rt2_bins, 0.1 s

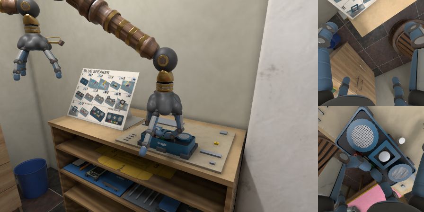R 543 -341 60, 1 0 -100, -21 -98 -1, 6, tips 0 -13 161, 139 0 162, 0 12 161, -138 0 165. L 611 296 261, 0 0 -100, 0 -100 0, 195, tips 0 110 179, 110 0 179, 0 -110 179, -110 0 179. Camera -52 -509 373, 91 29 -29, 30 -95 1

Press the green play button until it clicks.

0 127 129 128 137 124 119 236 128 127 128 129 128 128 128 128 128 127 128 127 128 128 128 128 128 128 0 128 128 128 128 128 128 128 128 128 128 128 128
